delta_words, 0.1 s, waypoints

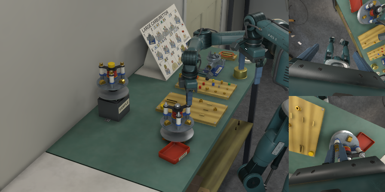R 173 1029 1647, 1 100 -1, 10 -1 -99, 14. L 377 805 1477, 0 100 0, -29 0 96, 110. Base. Camera 1198, -1 52 85, 100 2 0

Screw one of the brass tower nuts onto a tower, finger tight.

R left 2 near 4 tipaway 1 cw 54 close 6 L down 1 B499500500
